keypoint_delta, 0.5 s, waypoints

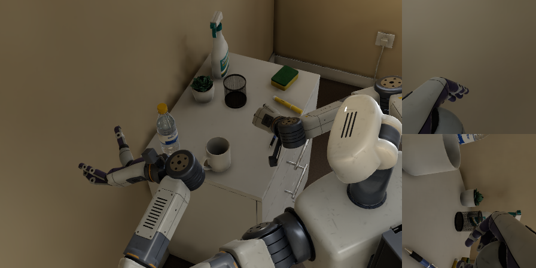R 107 1251 1076, 25 75 62, -86 -13 50, 13, tips 15 27 124, 15 67 126, 6 44 74, -10 40 66, -21 39 60. L -315 894 720, -62 -4 78, 72 -42 55, 96, tips 15 12 123, 21 -106 124, 4 -106 125, -13 -107 122, -28 -104 102. Base. Camera 1360, -7 76 64, 100 9 0

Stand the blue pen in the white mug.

R505556479518467526507471526t500500500i500500500m500500499r500500500l500500499 L500500500
